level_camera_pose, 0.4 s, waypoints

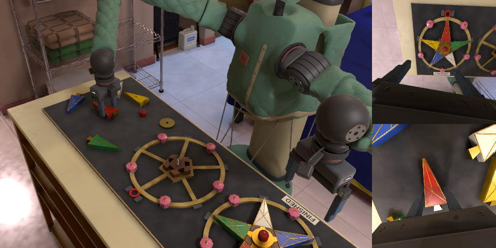R -254 800 1063, 0 100 0, 57 0 82, 47. L 297 565 479, 0 100 0, -50 0 87, 110. Camera 842, 4 63 78, 100 -6 0
R436700516500600500557500582047 L574641370500600500450500587110

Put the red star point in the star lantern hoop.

R445688504500600500539500592042 L575641370500600500451500587110
